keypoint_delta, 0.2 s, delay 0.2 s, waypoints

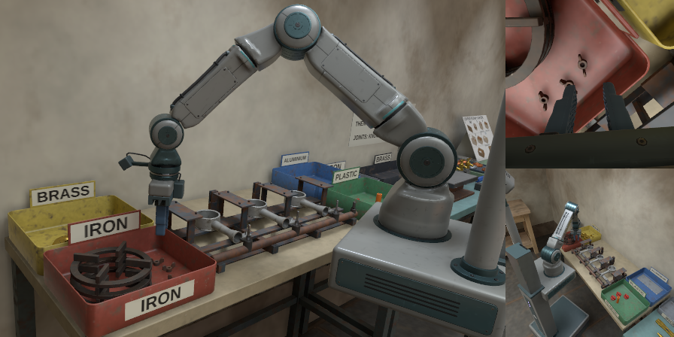R -173 406 919, -1 100 1, -3 -1 100, 28. Base. Camera 470, 2 26 97, 100 -9 0

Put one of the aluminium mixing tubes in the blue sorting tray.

R541461543484501484517501513 B500500500
